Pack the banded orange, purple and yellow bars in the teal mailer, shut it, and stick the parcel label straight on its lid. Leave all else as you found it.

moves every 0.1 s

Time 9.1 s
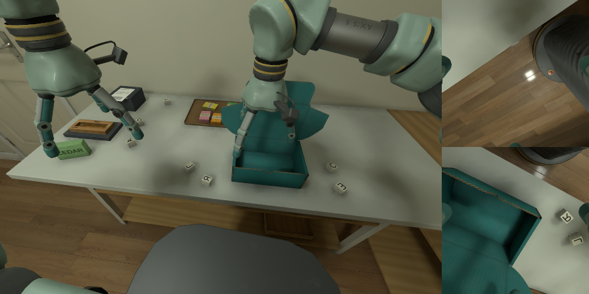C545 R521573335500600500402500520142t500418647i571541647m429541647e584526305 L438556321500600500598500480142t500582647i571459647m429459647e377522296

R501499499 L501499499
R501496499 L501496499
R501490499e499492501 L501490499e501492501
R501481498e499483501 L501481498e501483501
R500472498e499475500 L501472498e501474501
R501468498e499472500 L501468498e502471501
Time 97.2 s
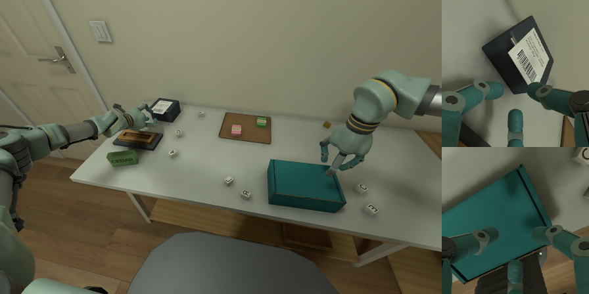C545 R583605336502600501537500407041t500471647i525514647m475514647e622533279 L416622424523547585512412545030t500523647i520488647m480489647e384567311

hold
R501499499
hold
L501501502
L502507509
L503510516500501499500
L505509519
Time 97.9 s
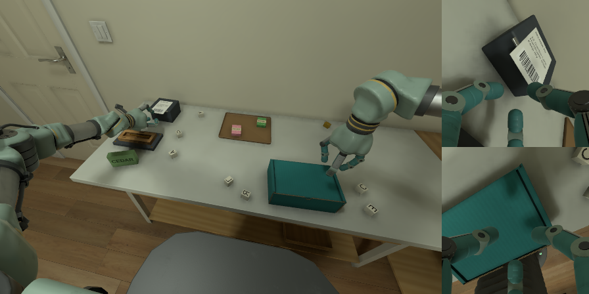C545 R584605336502600501537500407041t500471647i525514647m475514647e622533279 L417624426523547585512412545030t500523647i520488647m480489647e387568314

L505504520
L506500518
L506498517
L506497516
L505497514
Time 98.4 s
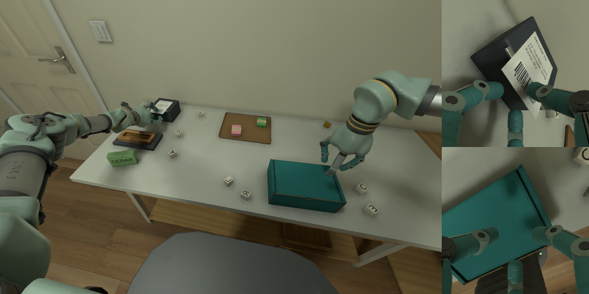C545 R583605336502600501537500407041t500471647i525514647m475514647e622533278 L419626436525547585512412545030t500523647i520488647m480489647e399565323

L504497508
hold
hold
Lt500495500i495503500m504502500
hold
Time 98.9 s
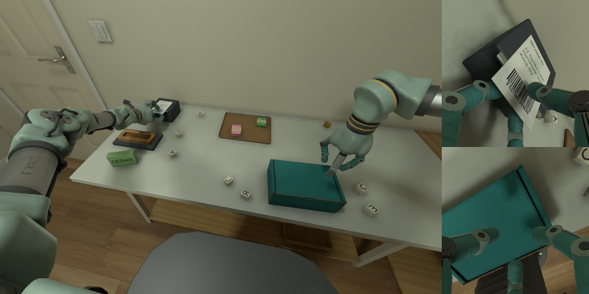C545 R583605336502600501537500407041t500471647i525514647m475514647e622533278 L419625438524547585512412545029t500522647i519489647m481489647e404564325

Lt500495500m504502500
Lt500495500i495503500m505503500
Lt500495500i495503500
Lt500495500i495503500m505503500
Lt500499500i495503500m505503500
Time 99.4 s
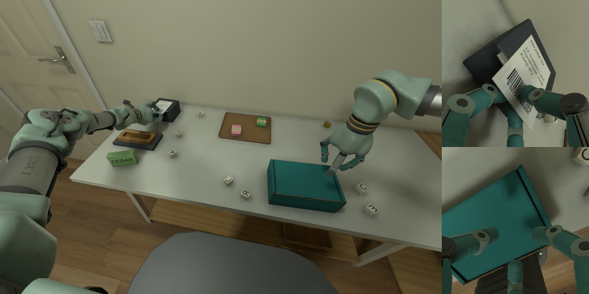C545 R583606336502600501537500407041t500471647i525514647m475514647e622533278 L419625438524547585512412545013t500515647i512493647m487493647e404564325

Lt500501500i495503500m505503500
Li495503500m505503500
Li495503499m505503499
Li496503499m505503499
Lt500495498i496503497m504502497
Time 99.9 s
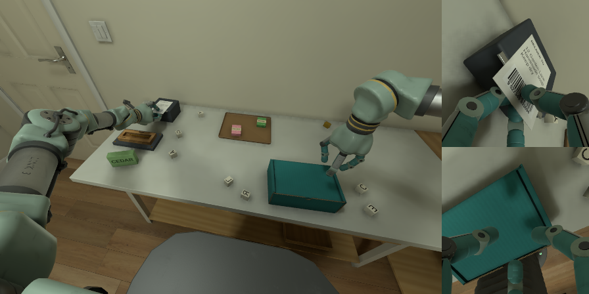C545 R583606336502600501537500407041t500471647i525514647m475514647e622533278 L419626438524547585512412545005t500516647i506497647m493497647e404565325

Lt500491496i490505494m509505494
Lt500491496
Lt500495498i493502496m506502497
Lt500495498
hold
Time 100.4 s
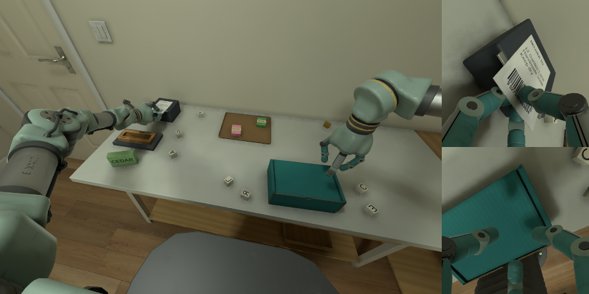C545 R583606336502600501537500407041t500471647i525514647m475514647e622533278 L419625438524547585512412545002t500514646i506498646m494498646e404565325

hold
L500491496
L500481494
L499469491
L498460487t500495498i492503496m507503496
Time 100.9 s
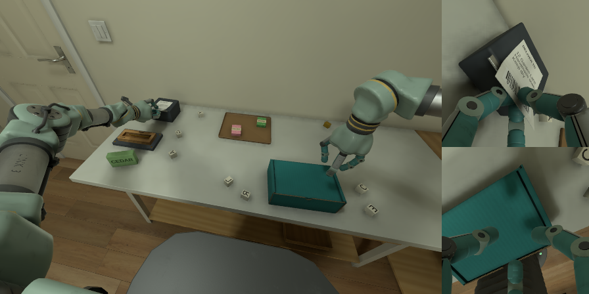C545 R583606336502600501537500407041t500471647i525514647m475514647e622533278 L419620437524547585512412545000t500512646i506498646m494498646e401561324

L498453484i491503495m508503495
L502453481500502501500t500494498i490504495m509504495
L512460478500504501500t500494497i489505494m510505494
L523469474500507501500t500493497i488506493m511505494
L536481469500511501500t500492496i486506492m513506493
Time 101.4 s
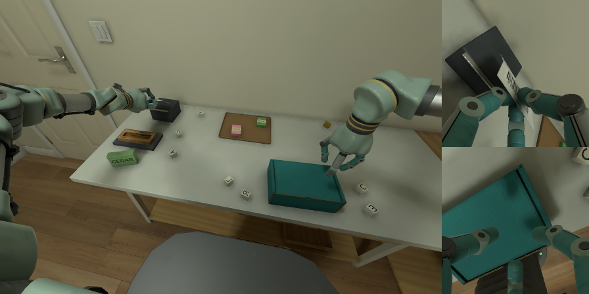C545 R583605336502600501537500407041t500471647i525514647m475514647e622533279 L422604430527547584514412545000t500511646i506498646m494498646e391546318

L545489465499514501500t500491495i486507491m514506492
L552496462499516501500t500490495i484507490m515507491
L555498461499516501500t500489494i483508489m516508489
L556500460499517501500
L556500460499517501500
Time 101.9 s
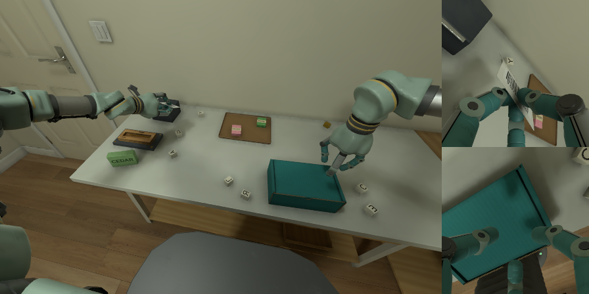C545 R583606336502600501537500407041t500471647i525514647m475514647e622533279 L446601413546549574527413541000t500510645i505499646m494498646e386544313

L556499461499517500500
L556499461500517500500
L556500461500517501500
L556499461499517501500
L556500462499517501500
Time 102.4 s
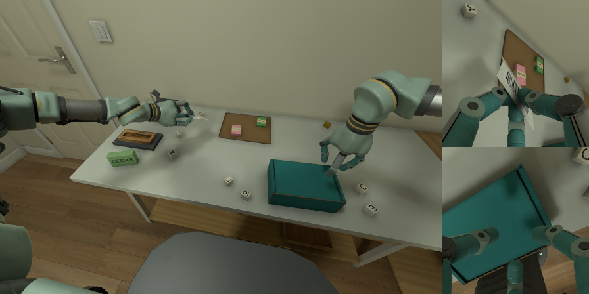C545 R583606336502600501537500407041t500471647i525514647m475514647e622533279 L468602398560550562536413534000t500510645i505499646m494498646e387544314

L555499462499517501500
L556500461499517501500
L555499461499517501500e525492517
L556499461499516501500e528492518
L555499462500516501500e532490519
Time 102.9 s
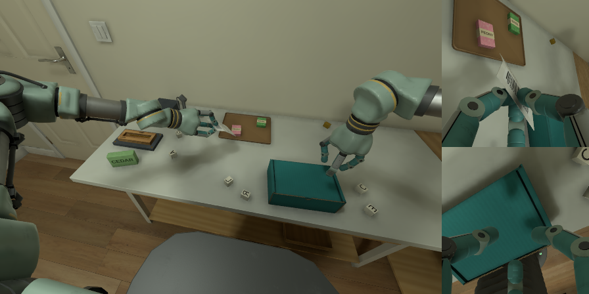C545 R583606336502600501537500407041t500471647i525514647m475514647e622533279 L494602380574552543546415524000t500510645i505499646m494498646e395541320

L556499462500516501500e535489519
L555499462499517501500e538489519
L556499462499517501500e541492519
L555499462499517501500e544490518
L556499462500517501500e548489517
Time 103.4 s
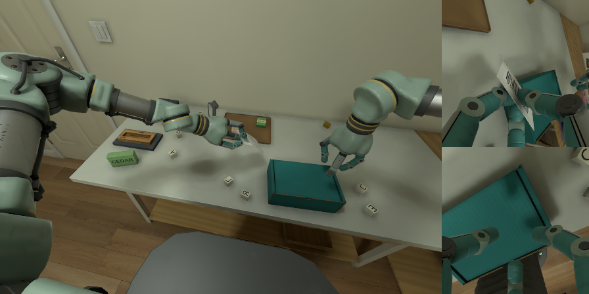C545 R583606336502600501537500407041t500471647i525514647m475514647e622533279 L519602363581554523552416513000t500510645i505499646m494498646e410537328

L555499462500517501500e553487515
L555499462499516501500e556486512
L555500462499516501500e560485510
L555500462499516501500e564485507
L556502465499517501500e568487504
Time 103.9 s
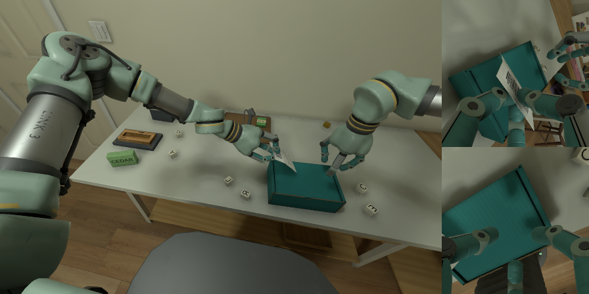C545 R583606336502600501537500407041t500471647i525514647m475514647e622533279 L543603346583555502555417500000t500510645i505499646m494498646e433531333

L558505472499517500500e574490500
L557509480500516501500e576497497
L541507489500511500500e556501496
L520503495
hold
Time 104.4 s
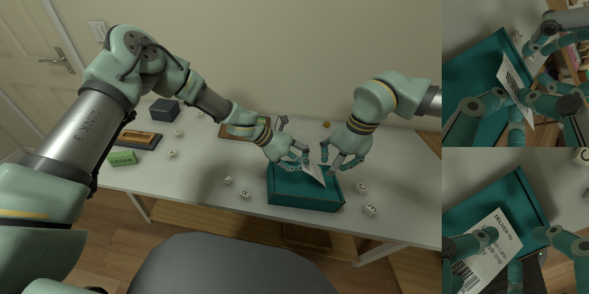C545 R583606336502600501537500407041t500471647i525514647m475514647e621533279 L561606339582556486555417491000t500510645i505499646m494498646e458529332

L497498499
hold
hold
hold
L499499499
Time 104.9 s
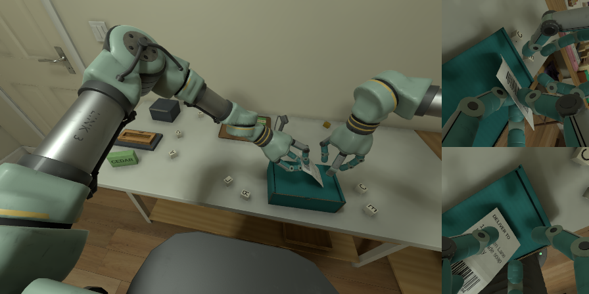C545 R583606336502600501537500407041t500471647i525514647m475514647e622533279 L561606340582556487555417491000t500510645i505499646m494498646e459529332

L497499499
hold
hold
hold
hold
R495502499500501501500 L499507498501500503500
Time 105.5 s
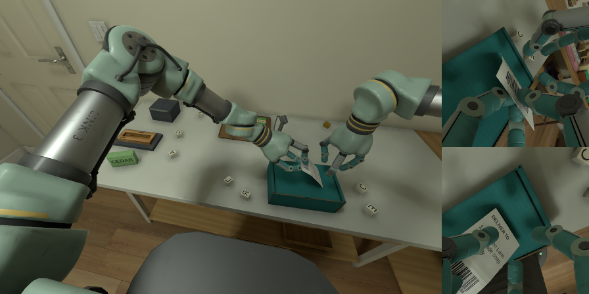C545 R583606336502600501537500407041t500471647i525514647m475514647e622533279 L561606340582555487555417491000t500510645i505499646m494498646e458529332

R492506500499501501500 L499517498501500505500
R489510500499501502500 L498524499501500508500
R489510501 L496525500501500510500
R491507500 L495524500502500512500
L495522499503500512500
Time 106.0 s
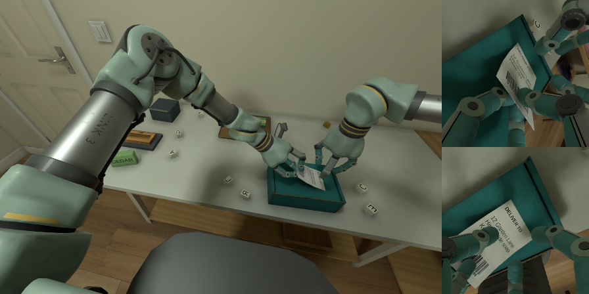C545 R580610336500600500536500407041t500471647i525514647m475514647e620536281 L560615340575565487564424490000t500510645i505499646m494498646e466528330

L496515499502500508500
hold
L498500499500500501500
L498499499
R499498499
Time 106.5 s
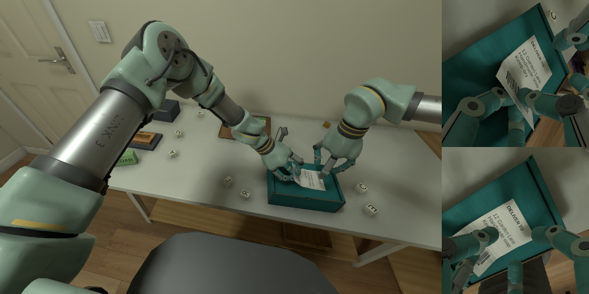C545 R579610337500600500536500407041t500471647i525514647m475514647e620536281 L559620340570570488569429488000t500510645i505499646m494498646e471527328

hold
hold
R498498498
R497497498 L497499498
hold
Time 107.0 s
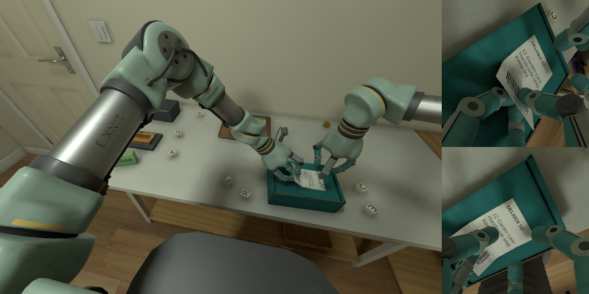C545 R579610336500600500536500407041t500471647i525514647m475514647e620536281 L559620340570571488570429488000t500510645i505499646m494498646e471527328

hold
hold
hold
R494508500
R488517501
R484525501 L499498499
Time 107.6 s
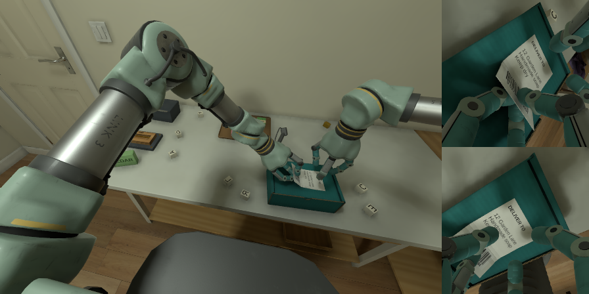C545 R578611336500600500536500407041t500471647i525514647m475514647e620537282 L558620340570571488570429488000t500510645i505499646m494498646e471527328

R484525501
R489521501
R494516500
R497511499
R499508499 Lt500492496i487506492m512506493
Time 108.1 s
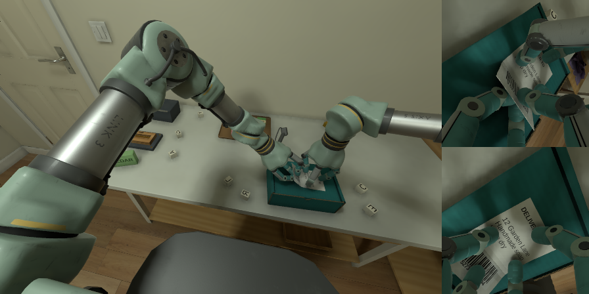C545 R574621337500600500536500407041t500471647i525514647m475514647e618542286 L559620340570571488570429488000t500510645i505499646m494498646e471527328

R499505498 Lt500497499i495502498m504502498
Lt500501500i501500500m499500500
R499503498499500500500 Lt500502500i502499500m498499500
Lt500503499i503499499m497499499
Lt500504499i504498499m497498499
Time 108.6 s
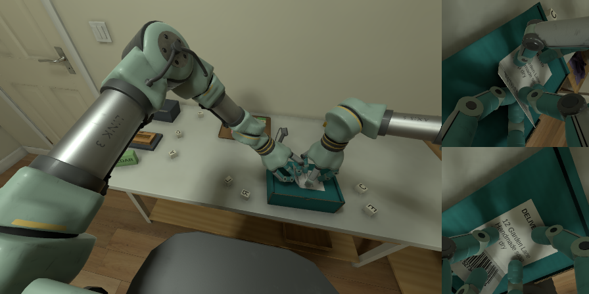C545 R574622338500600501536501407041t500471646i525514647m475514646e618543286 L559620340570571488570429488003t500512646i507497647m492497646e472527329

Ri501500500 Lt500505501i509494500m493496500
Rt500499501 Lt500502501i510494500m492495501
Ri501501500 Lt500501501i511494501m492495501
Li511496501m496497500
L497498501m500499500
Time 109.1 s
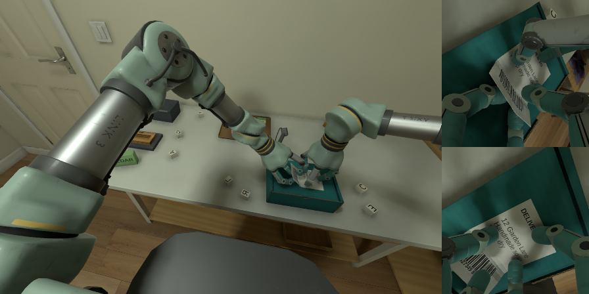C545 R573622338500600501536501407042t500470647i525514646m475514646e618543286 L559620340570570488570429488018t500516646i513491645m484491646e472527329

L488498502i508498502m502501500
L478496504t500506500i513496501m497498500
L467491506t500515500i519492500m489494500
Rt500501500 L461485505t500520500i515492500m483490500
R500503497t500501500i500499500 L458477505i508494500
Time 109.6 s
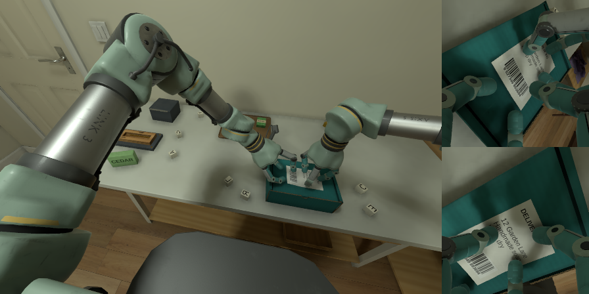C545 R573622338500600501536501407043t500470647i525515646m475514646e618543286 L550618341570570489569429488046t500530647i531483646m476486646e464524330

R500501497 L456471505e462475496
R500494497 L457465505i500499500e459474494
R498486497t500502500 L458461505e457475492
R489483500 L460458505e459474488
R478485502t500501500 L463460504e462477487
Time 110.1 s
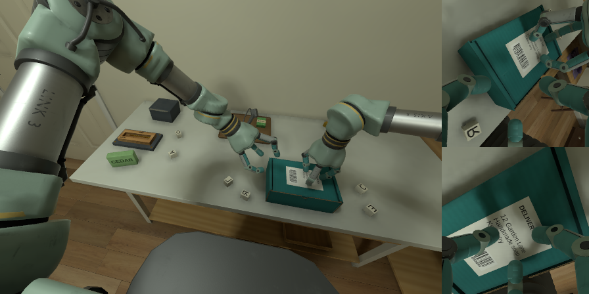C545 R573619337500600500536500407041t500472647i525514646m475514646e618541285 L532603344570570489569429488060t500538646i533481646m467481646e445512326

R470492503t500499500 L473472503e475485491
R469497504t500499500 Le489494496
R478506503 L496496500
R489514501
R498516499
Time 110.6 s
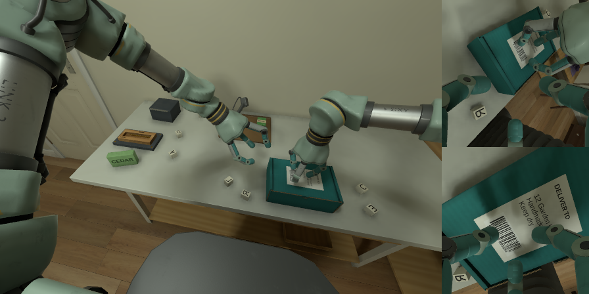C545 R563619339500600500536500407042t500471647i525514646m475514646e612541291 L525596345570570488569429489060t500538646i533481646m467481646e439508323

R499512498
R499506499
hold
hold
hold
hold
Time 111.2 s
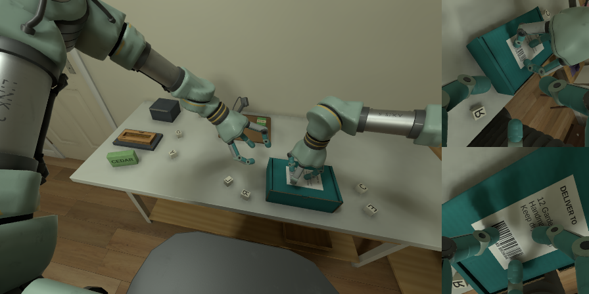C545 R563622339500600501536501407041t500472646i525515646m475514646e612543292 L525596345570570488570429488060t500538646i533481646m467481646e438508324

Rt500498501
L500499500
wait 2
Rt500497501 L500499499
Ri499500501
hold
R500500498
R500489498
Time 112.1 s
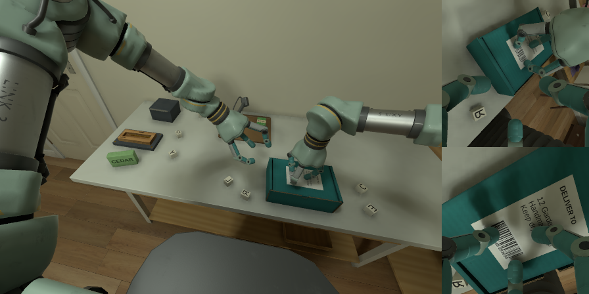C545 R563621339500600500536500407041t500472646i525514647m475514646e612543292 L525596345570570488570429488060t500538646i533481646m467481646e439508324

R502477497t500492501i503503500m496502500
R512467495t500485500i512507500m489507500
R525466491t500483500i517509500m484509500
R541471487
R551475484
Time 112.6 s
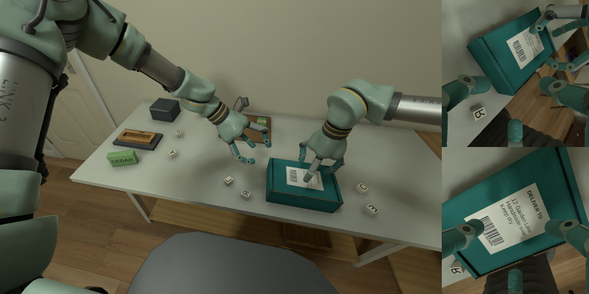C545 R572610336500600500536500407076t500453647i540523647m461523647e617536286 L525596345570570488569429488060t500538646i533481646m467481646e439508324

R557477482i503502499
R558477482
R558477482m499501500
R558478482
R557478482e518491464
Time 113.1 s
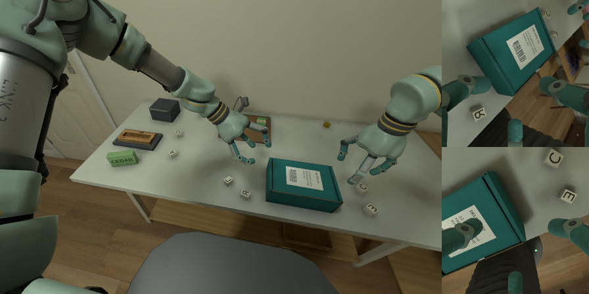C545 R597600329499600500536500407080t500452647i542524646m459524646e629533268 L525596345570570488570429488060t500538646i533481646m467481646e438508324

R554479483
R537484488
R518491493
hold
hold
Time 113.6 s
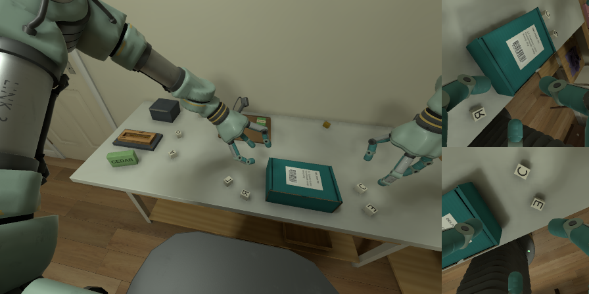C545 R610596325499600500536500407080t500452647i542524646m459524646e633531258 L525596345570571488570429488060t500538646i533481646m467481646e438508324

hold
hold
hold
hold
hold
hold
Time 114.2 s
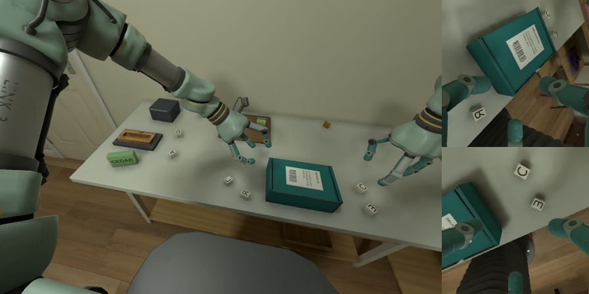C545 R610596325500600500536500407080t500452647i542524646m459524646e633531258 L525596345570571488570429488060t500538646i533481646m467481646e438508324

hold
hold
hold
hold
hold
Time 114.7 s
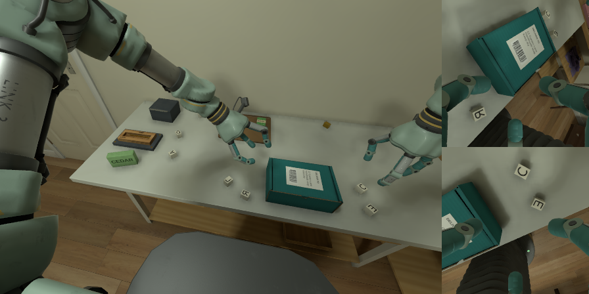C545 R610596325500600500536500407080t500452647i542524646m459524646e633531258 L525596345570571488570429488060t500538646i533481646m467481646e438508324

done
